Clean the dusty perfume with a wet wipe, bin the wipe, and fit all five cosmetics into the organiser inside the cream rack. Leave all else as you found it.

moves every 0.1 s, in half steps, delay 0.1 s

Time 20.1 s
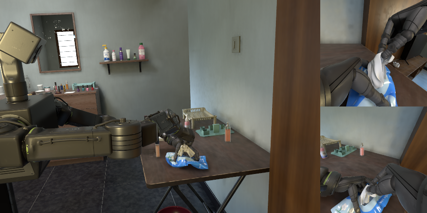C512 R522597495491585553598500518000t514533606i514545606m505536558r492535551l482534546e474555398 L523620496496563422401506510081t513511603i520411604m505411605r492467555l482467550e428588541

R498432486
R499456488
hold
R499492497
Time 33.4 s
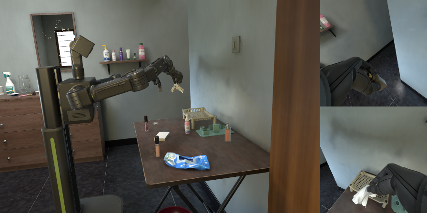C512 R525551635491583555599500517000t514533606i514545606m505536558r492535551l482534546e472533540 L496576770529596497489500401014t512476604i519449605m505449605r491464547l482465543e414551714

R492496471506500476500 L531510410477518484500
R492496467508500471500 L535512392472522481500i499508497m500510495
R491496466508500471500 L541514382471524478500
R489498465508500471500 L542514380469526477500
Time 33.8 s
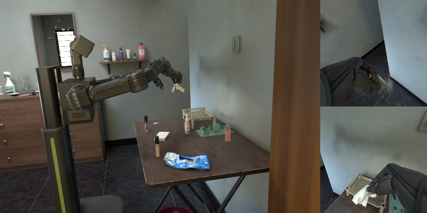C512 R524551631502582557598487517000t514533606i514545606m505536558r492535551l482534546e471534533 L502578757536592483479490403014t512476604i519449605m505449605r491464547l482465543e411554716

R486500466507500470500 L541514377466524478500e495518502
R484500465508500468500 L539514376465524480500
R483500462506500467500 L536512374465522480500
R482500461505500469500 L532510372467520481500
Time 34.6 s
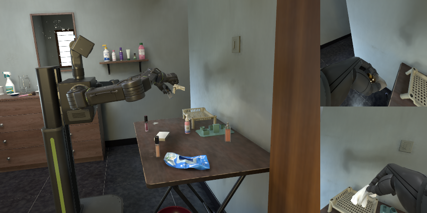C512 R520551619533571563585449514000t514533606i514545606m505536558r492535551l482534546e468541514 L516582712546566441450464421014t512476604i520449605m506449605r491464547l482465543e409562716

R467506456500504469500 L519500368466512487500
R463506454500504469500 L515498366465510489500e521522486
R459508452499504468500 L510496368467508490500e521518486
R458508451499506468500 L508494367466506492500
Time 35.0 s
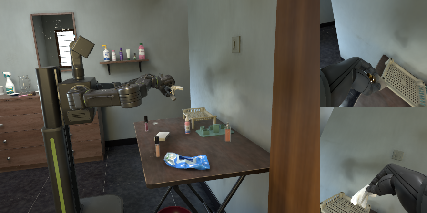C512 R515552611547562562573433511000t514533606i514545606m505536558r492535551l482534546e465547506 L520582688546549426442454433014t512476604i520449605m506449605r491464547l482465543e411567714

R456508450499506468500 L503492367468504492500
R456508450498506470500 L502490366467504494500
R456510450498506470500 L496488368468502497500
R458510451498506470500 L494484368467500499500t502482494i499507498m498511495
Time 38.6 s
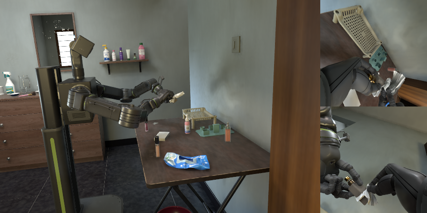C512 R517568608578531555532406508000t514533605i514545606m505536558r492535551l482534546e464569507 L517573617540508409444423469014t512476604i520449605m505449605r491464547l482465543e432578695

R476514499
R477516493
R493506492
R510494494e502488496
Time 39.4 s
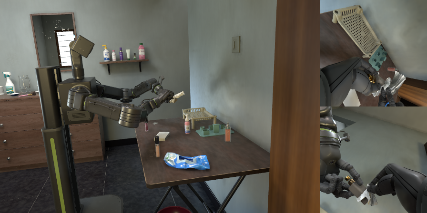C512 R517568608578531555532406508000t513533605i514545606m505536558r492535551l482534546e464568507 L517573617540508409444423469014t512476604i520449605m505449604r491464547l482465543e433578695

R474514498
R477516493
R493506492
R510494494
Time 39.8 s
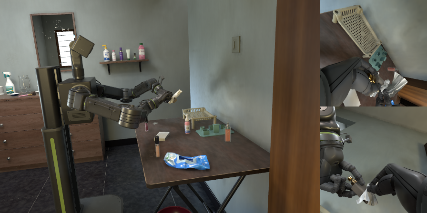C512 R514569608578531555532406508000t513533605i514545606m505536558r492535551l482534546e464570507 L517573617540508409444423469014t512476604i520449605m505449604r491464547l482465543e433578695

R521484502
R521480507
R514486507
hold
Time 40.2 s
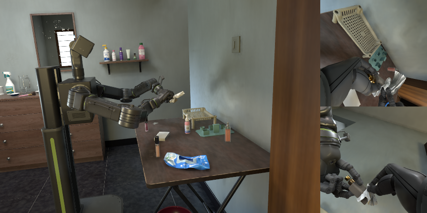C512 R517568608577531555533406508000t513533605i514545606m505536558r492535551l482534546e464569507 L517573617540508409444423469014t512476604i520449605m505449604r491464547l482465543e433578695

hold
R497498501
hold
hold
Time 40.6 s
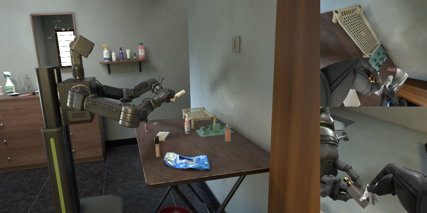C512 R518567608578531555532406508000t513533605i514545606m505536558r492535551l482534546e464568508 L517573617540508409444423469014t512476604i520449605m505449604r491464547l482465543e433578695

hold
R488506501
R479512501e499504502
R472518497e497504496
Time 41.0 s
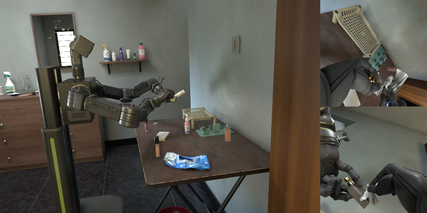C512 R517567608578531555532406508000t513533605i514545606m505536558r492535551l482534546e464569508 L517573617540508409444423469014t512476604i520449605m505449604r491464547l482465543e433578695

R477516493e495508493
R493506492e497504494
R510492494e499498497
R520484501e505490507
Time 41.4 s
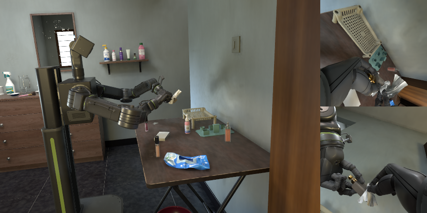C512 R515569607578531555532406508000t513533605i514545606m505536558r492535551l482534546e464570507 L517573617540508409444423469014t512476604i520449605m505449604r491464547l482465543e433578695

R520482508
R504492509
R487504504
R476514499
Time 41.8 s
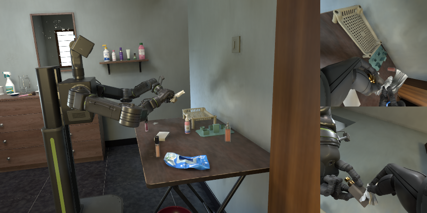C512 R517567608578531555532406508000t513533605i514545606m505536558r492535551l482534546e464568508 L517573617540508409444423469014t512476604i520449605m505449604r491464547l482465543e433578695

R477516493
R493506492 Lt502482494i499508498m500510496
R510494494
R521484502
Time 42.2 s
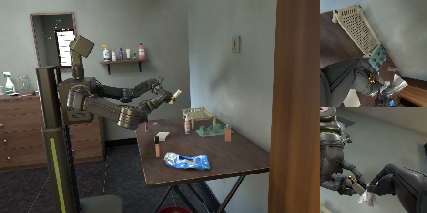C512 R515569607578531555532406508000t513533605i514545606m505536558r492535551l482534546e463570507 L517573617540508409444423469014t512476604i520449605m505449605r491464547l482465543e432578695

R520482508
R504492509
R487504504e503498504
R474514498
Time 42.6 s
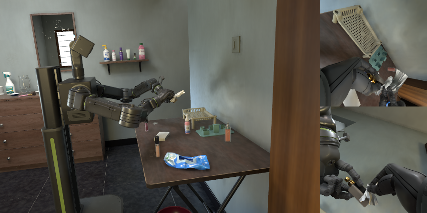C512 R517567608578531555532406508000t513533605i514545606m505536558r492535551l482534546e464569508 L517573617540508409444423469014t513476604i520449606m506449605r491464547l482465543e433578695

R476516494
R493506492
R512494495
R521484502
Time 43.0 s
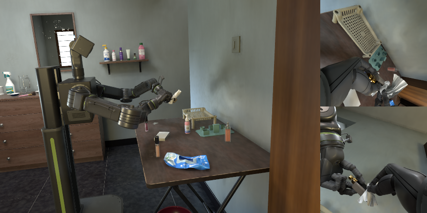C512 R515569607578531555532406508000t513533605i514545606m505536558r492535551l482534546e464570507 L517573617540508409444423469014t512476604i520449606m506449605r491464547l482465543e432578695

R520482506
R503492508
R487504504
R476514499
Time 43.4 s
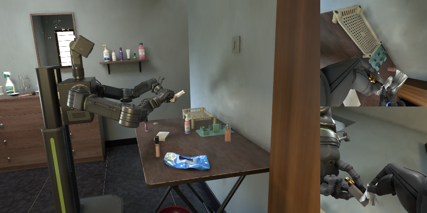C512 R517567608578531555533406508000t513533605i514545606m505536558r492535551l482534546e464568507 L517573617540508409444423469014t512476604i520449606m506449605r491464547l482465543e432578695

R476516494
R493506492
R512494495 Lt503482494
R521482502e507484504
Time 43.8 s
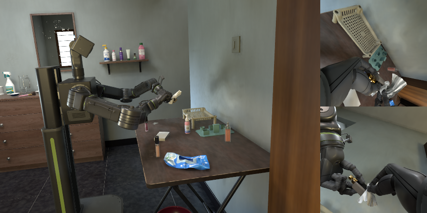C512 R515569607578531555532406508000t513533605i514545606m505536558r492535551l482534546e463570507 L517573617540508409444423469014t512476604i520449606m506449605r491464547l482465543e432578695

R520480508e510486512
R503492508e507490508
R487504504e502504505
R476514499e496510498
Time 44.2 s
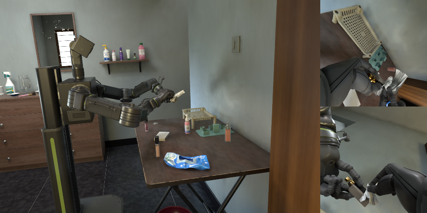C512 R517567608578531555532406508000t513533605i514545606m505536558r492535551l482534546e464568508 L517573617540508409444423469014t514476604i520449606m506449605r491464547l482465543e433578695

R477518493
R493508492
R510494494
R521482502
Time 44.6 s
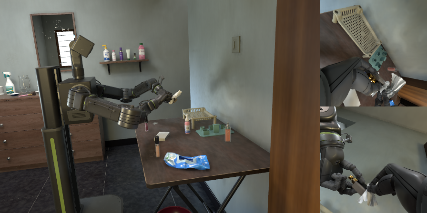C512 R515570607578531555532406508000t513533605i514545606m505536558r492535551l482534546e463570507 L517573617540508409444423469014t514476604i520449606m506449605r491464547l482465543e432578695

R520482508
R504492509
R487504504
R476514499
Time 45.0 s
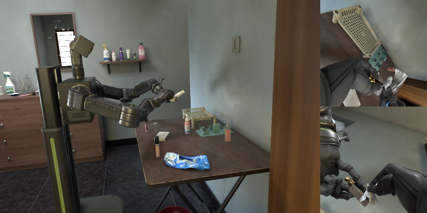C512 R517567608578531555533406508000t513533605i514545606m505536558r492535551l482534546e464568508 L517573617540508409444423469014t514476604i520449606m506449605r491464547l482465543e432578695

R476516494
R492506494
R509494496e503490499
R513490497
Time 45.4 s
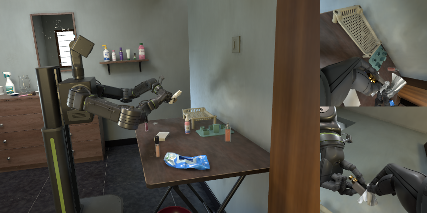C512 R515569607578531555532406508000t513533605i514545606m505536558r492535551l482534546e463570507 L517573617540508409444423469014t514476604i520449606m506449605r491464547l482465543e432578695

hold
hold
hold
hold
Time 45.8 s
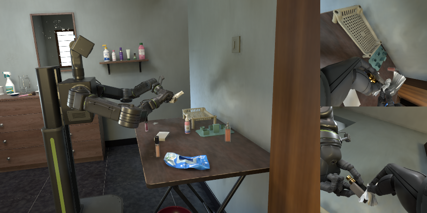C512 R516568607578531555532406508000t513533605i514545606m505536558r492535551l482534546e464569507 L517573617540508409444423469014t514476604i520449606m506449605r491464547l482465543e433578695

hold
Lt501482494i498509497
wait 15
Lt500482494i499509497
hold
hold
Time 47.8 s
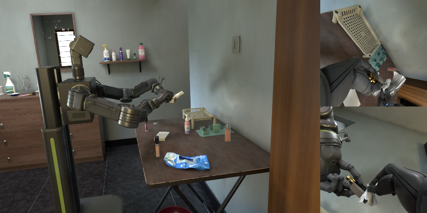C512 R516568607578531555532406508000t513533605i514545606m505536558r492535551l482534546e464569507 L517573617540508409444423469014t513476604i520449606m506449605r491464547l482465543e433578695

hold
hold
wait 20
R498496499500496500500 L497498501504504493500t502482494m499510496
R498492499500492500500 L496496503510508485500
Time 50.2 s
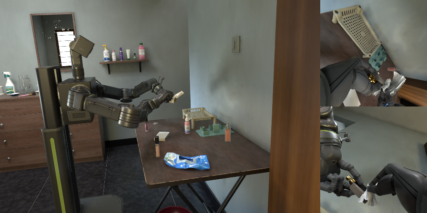C512 R516568607577531555532406508000t513533605i514545606m505536558r492535551l482534546e464569507 L517573617540508409444424469014t512476604i520449606m506449605r491464547l482465543e433578695

R496488498500486500500 L495494506517512475500
R495486497500484500500 L492494507520516470500
R490486497500482500500 L492494507522518466500e487492516
R488488498500482500500 L492494507523518465500
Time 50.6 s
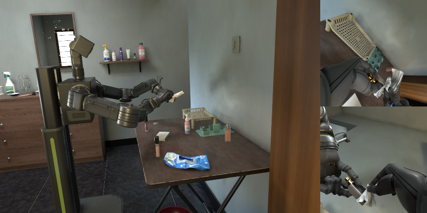C512 R516567607573532561532406511000t513533605i514545606m505536558r492535551l482534546e463567504 L516572618534512407430436467014t513476604i520449606m506449605r491464547l482465543e431578697

R488490498499482502500 L494492508525518465500
R488494498499480502500 L493492505525518465500
R487494500499480502500 L493492505525518465500
R487498500500482500500 L491494504523518465500
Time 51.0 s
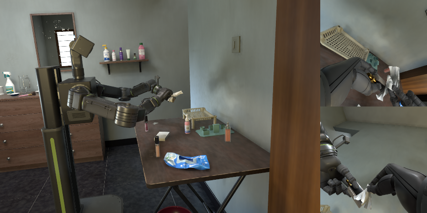C512 R513565607565532569531406515000t513533605i514545606m505536558r492535551l482534546e461566501 L515571619527519406415458468014t513476604i520449606m506449605r491464547l482465543e429576700

R487500503500482500500 L490492506523518465500
R488502505499482502500 L490492506523516465500
R489502508499480502500e497500496 L491492504525516465500
R491502509499480502500 L491492504525518465500
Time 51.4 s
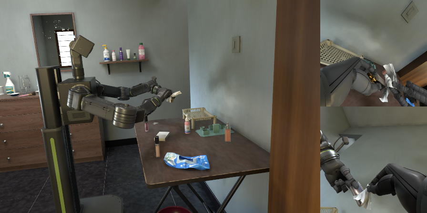C512 R511566608556533576530406519000t513533605i514545606m505536558r492535551l482534546e460566499 L514570620522528406405483473014t513476604i520449606m506449605r491464547l482465543e427575702

R493502510500480500500 L491494504525518465500
R494502512500482500500 L490492506523518465500e494480512
R496502516502482501500 L489492503523518465500e493478514
R499502515501482503500 L488492505523518465500
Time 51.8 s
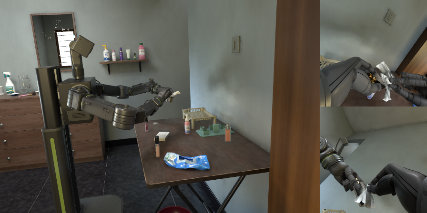C512 R510566610547533582528407522000t513533605i514545606m505536558r492535551l482534546e459567499 L512570621518538409402508483014t513476604i520449606m506449605r491464547l482465543e425573704

R502500514499484502500 L487494503520516470500
R503498513499488502500 L490494502517512475500
R502494514500492500500
R500490518 L496498498505504494500
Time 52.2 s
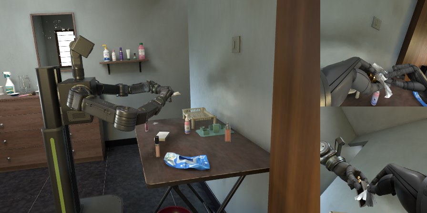C512 R510567613538534586527407525000t513533605i514545606m505536558r492535551l482534546e460569500 L511569622518546413404527494014t513476604i520449606m506449605r491464547l482465543e424569706

R500492513 L496498498
R500496509
R498498504
hold
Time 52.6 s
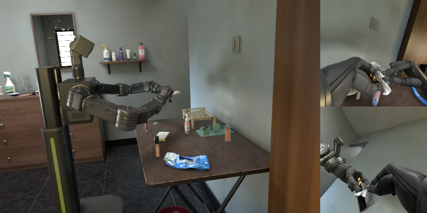C512 R511565615538534586527407525000t513533605i514545606m505536558r492535551l482534546e461569502 L511569622518547413404528496014t512476604i520449606m506449605r491464547l482465543e424569706

hold
hold
hold
R491492513
R487488520
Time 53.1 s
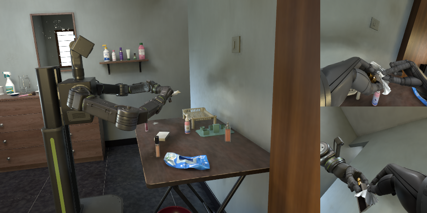C512 R511565615538534586527407525000t513534605i514545606m505536558r492535551l482534546e461569502 L511569622518547413404528496014t512476604i520449606m506449605r491464547l482465543e424569707

R488496510
R494510490e495502493
R502520474
R506520471
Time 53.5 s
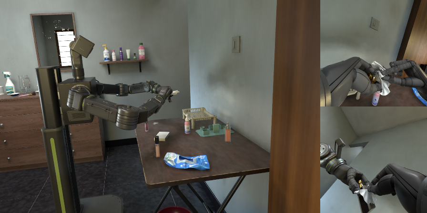C512 R509565616538534586526407525000t513534605i514545606m505536558r492535551l482534546e462569503 L511569622518546413404528496014t512476604i520450605m506449605r491464547l482465543e424569707

R507506490
R503490513
R494480529
R487480529
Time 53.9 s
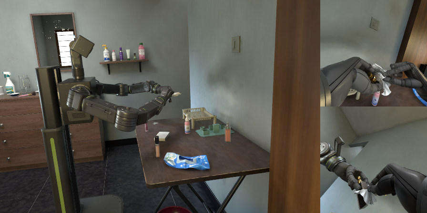C512 R511566615538534586527407525000t513534605i514545606m505536558r492535551l482534546e461570502 L511569622518547413404528496014t512476604i520450605m506449605r491464547l482465543e424569706

R487494511
R492510489
R502520474
R508520472
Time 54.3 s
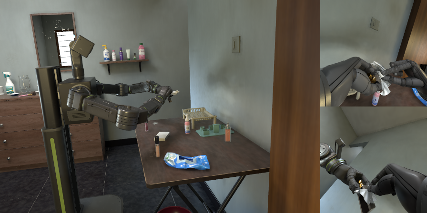C512 R509565616538534586526407525000t513534605i514545606m505536558r492535551l482534546e461569503 L511569622518546413404528496014t511476604i520450605m506449605r491464547l482465543e424569706

R507506490
R503490513
R492478528e517484520
R486478531
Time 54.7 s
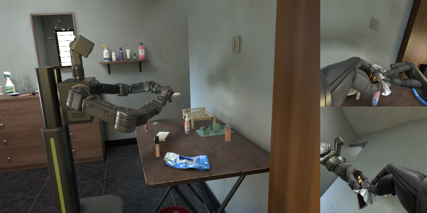C512 R511566615538534586527407525000t513534605i514545606m505536558r492535551l482534546e460571502 L511569622518547413404528496014t512476604i520450605m506449605r491464547l482465543e424569706

R487494511
R494510490
R503522472
R508522471
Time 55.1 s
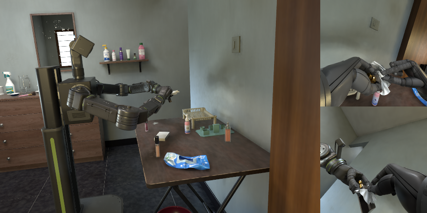C512 R509565616538534586526407525000t513534605i514545606m505536558r492535551l482534546e461569503 L511569622518546413404528496014t511476604i520450605m506449605r491464547l482465543e424569706

R507506490
R503488513
R492478528
R486480531
